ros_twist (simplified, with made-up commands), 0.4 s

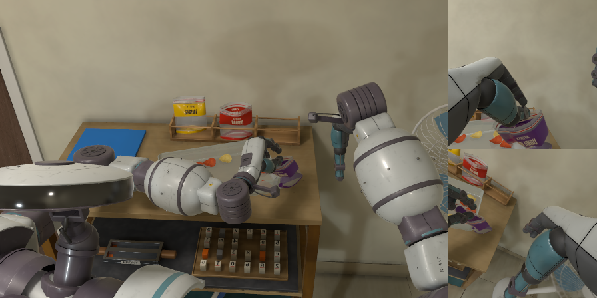R 741 -373 227, 0 0 -100, 98 20 0, 119, tips 21 -14 152, 30 130 154, 6 130 155. L 774 -195 172, 82 -30 -49, -58 -43 -69, 0, tips 22 -43 153, 25 -68 155, 9 -55 83. Camera -256 -485 947, 75 33 -58, 38 -93 -4

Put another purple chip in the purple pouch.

right_twist: {linear: {x: 0.000, y: 0.000, z: 0.000}, angular: {x: 0.00, y: 0.00, z: 0.00}}
right_gripper: {position: 0.119}
right_thumb: {thumb_x: 0.000, thumb_y: 0.000, thumb_z: 0.000}
right_index: {index_x: 0.000, index_y: 0.000, index_z: 0.000}
right_middle: {middle_x: 0.000, middle_y: 0.000, middle_z: 0.000}
left_twist: {linear: {x: 0.000, y: 0.000, z: 0.000}, angular: {x: 0.00, y: 0.00, z: 0.00}}
left_gripper: {position: 0.012}
left_thumb: {thumb_x: 0.000, thumb_y: 0.014, thumb_z: 0.000}
left_index: {index_x: -0.003, index_y: -0.022, index_z: 0.000}
left_middle: {middle_x: 0.000, middle_y: 0.003, middle_z: 0.020}
